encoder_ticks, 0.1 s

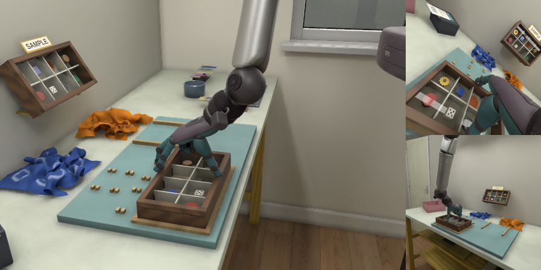R joints 31 70 24 107 30 -40 -37, 534 -94 892, 2 -2 -100, 92 -40 3, 96, tips 4 -20 118, 22 116 120, 4 113 123, -10 43 56, -22 42 51. Torso joints 883. Base. Camera 603 631 1309, -13 -90 -41, -99 14 -1
2398,2844,2318,3260,2387,1595,1622,96,4,-20,118,22,116,120,4,113,123,-10,43,56,-22,42,51,883,0,0,2048

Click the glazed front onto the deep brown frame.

2402,2863,2315,3251,2377,1604,1625,96,12,-11,123,23,115,120,4,115,124,-11,43,56,-22,42,51,881,0,0,2048
